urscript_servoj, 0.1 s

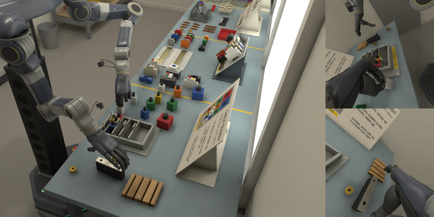R joints -15 16 38 106 -2 -82 -22, 480 -314 98, -1 -9 -100, 100 -10 0, 96, tips 15 -36 106, 21 130 107, 4 130 108, -12 131 105, -31 124 85. L joints 49 74 -119 114 55 -35 11, 357 52 70, 0 0 -100, -40 92 0, 6, tips 15 -36 124, 24 -57 126, 6 -58 125, -10 -40 65, -21 -39 59. Torso joints 638. Base. Camera 877 -953 960, -22 74 -63, 95 32 5
servoj([-0.2696, 0.2786, 0.6698, 1.8575, -0.0359, -1.4399, -0.3784]) # right
rq_move(0) # right
set_thumb([0.015, -0.036, 0.106]) # right
set_index([0.021, 0.130, 0.107]) # right
set_middle([0.004, 0.130, 0.108]) # right
set_ring([-0.012, 0.131, 0.105]) # right
set_little([-0.031, 0.124, 0.085]) # right
servoj([0.8614, 1.2881, -2.0762, 1.9824, 0.9623, -0.6136, 0.1951]) # left
rq_move(238) # left
set_thumb([0.015, -0.036, 0.124]) # left
set_index([0.024, -0.057, 0.126]) # left
set_middle([0.006, -0.058, 0.125]) # left
set_ring([-0.010, -0.040, 0.065]) # left
set_little([-0.021, -0.039, 0.059]) # left
set_torso([0.638])
set_base([0.000, 0.000, 0.0000])

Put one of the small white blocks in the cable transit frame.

set_thumb([0.015, -0.036, 0.107]) # right
set_index([0.021, 0.129, 0.107]) # right
set_little([-0.031, 0.124, 0.084]) # right
servoj([0.8596, 1.3404, -2.0266, 2.0262, 1.0191, -0.6454, 0.2027]) # left
rq_move(255) # left
set_thumb([0.016, -0.046, 0.121]) # left
set_index([0.023, -0.051, 0.124]) # left
set_middle([0.006, -0.053, 0.123]) # left
set_ring([-0.010, -0.040, 0.062]) # left
set_little([-0.020, -0.039, 0.057]) # left
set_base([0.000, 0.000, -0.0001])
